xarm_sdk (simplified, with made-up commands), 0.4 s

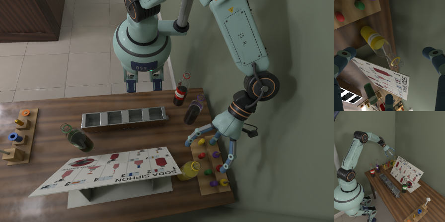R 597 176 267, 46 -41 -79, 55 -57 61, 130, tips 0 -73 147, 63 36 147, -63 36 147. Base. Camera 709 -30 811, -43 14 -89, 12 99 10
arm.set_servo_cartesian([596.8, 176.1, 267.0, 142.2, -2.1, 45.7])
arm.set_gripper_position(777)
arm.move_thumb(0.0, -72.9, 146.7)
arm.move_index(63.3, 36.1, 146.9)
arm.move_middle(-63.4, 36.3, 146.6)
base.move(0.0, 0.0, 0.0)

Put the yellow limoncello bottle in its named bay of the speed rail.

arm.set_servo_cartesian([601.5, 174.8, 257.3, 140.4, -0.3, 45.2])
arm.set_gripper_position(778)
arm.move_thumb(0.0, -73.3, 147.0)
arm.move_index(63.7, 36.2, 146.8)
arm.move_middle(-63.7, 36.4, 146.5)
